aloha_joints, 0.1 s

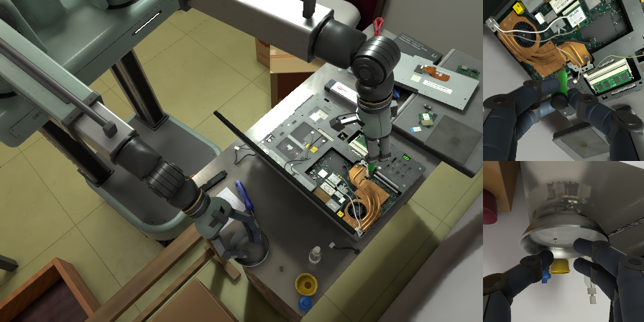R joints -3 69 73 9 -24 -103, 681 -124 36, 70 10 -71, -15 99 -1, 20, tips 0 -19 146, 12 18 147, -12 18 147. L joints 1 89 271 0 -77 -46, 793 183 139, 22 1 -98, -68 71 -15, 6, tips 0 11 145, 12 -11 146, -12 -13 146. Torso joints 636. Camera 864 -259 828, -36 32 -87, 78 62 -10
[0.016, 1.559, 0.271, -0.004, -1.342, -0.811, 0.05, 0.000, 0.011, 0.145, 0.012, -0.011, 0.146, -0.012, -0.013, 0.146, -0.048, 1.204, 0.073, 0.160, -0.423, -1.793, 0.16, 0.000, -0.019, 0.146, 0.012, 0.018, 0.147, -0.012, 0.018, 0.147, 0.636]

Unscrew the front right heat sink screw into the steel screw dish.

[0.010, 1.559, 0.273, -0.007, -1.340, -1.493, 0.00, 0.000, -0.005, 0.139, 0.012, 0.000, 0.142, -0.012, 0.000, 0.140, -0.048, 1.204, 0.073, 0.160, -0.423, -1.793, 0.16, 0.000, -0.019, 0.146, 0.012, 0.019, 0.147, -0.012, 0.018, 0.147, 0.636]
